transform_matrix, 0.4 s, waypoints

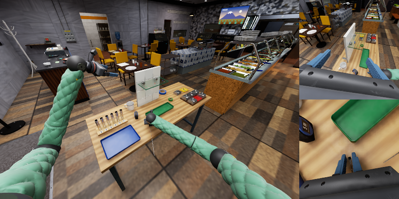R 809 117 18, 48 14 -86, 28 -96 0, 18. L 782 385 549, 82 -38 -43, -51 -83 -24, 110. Head 9 36. Camera 151 18 799, 80 12 -59, 15 -99 0
right matrix: 0.831 0.277 0.482 0.809 0.239 -0.961 0.139 0.117 0.502 0.000 -0.865 0.018; gripper: 0.018
left matrix: 0.267 -0.509 0.818 0.782 -0.416 -0.827 -0.378 0.385 0.869 -0.240 -0.433 0.549; gripper: 0.110
head: 0.149 0.623

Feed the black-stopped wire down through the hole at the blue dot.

right matrix: 0.831 0.277 0.483 0.809 0.239 -0.961 0.140 0.117 0.503 0.000 -0.864 0.015; gripper: 0.000
left matrix: 0.267 -0.509 0.818 0.782 -0.417 -0.827 -0.378 0.385 0.869 -0.240 -0.433 0.549
